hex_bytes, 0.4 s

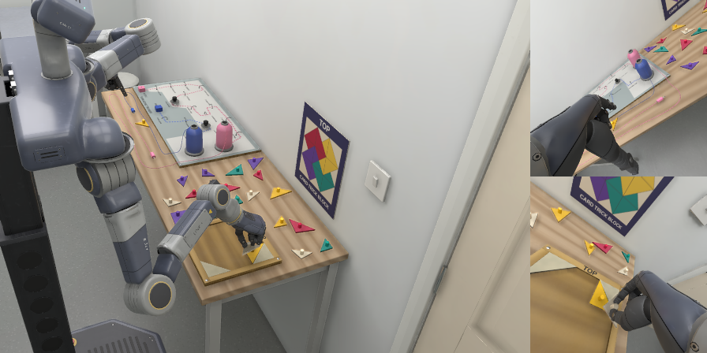R 32 1021 1088, 1 100 1, 95 -1 33, 2, tips 15 34 124, 16 57 125, 7 44 67, -10 41 59, -21 41 54. L -504 873 1665, 0 100 0, -90 0 -45, 72, tips 15 12 123, 15 -106 124, 6 -44 74, -10 -40 66, -22 -39 60. Base. Camera 1094, 4 58 81, 100 -8 0

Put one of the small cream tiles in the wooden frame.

755694890810808976FFF8148087FE80080080080080080080180C7F1800800800800800800800800800408800800800800800800800800800800800800800800800800800800
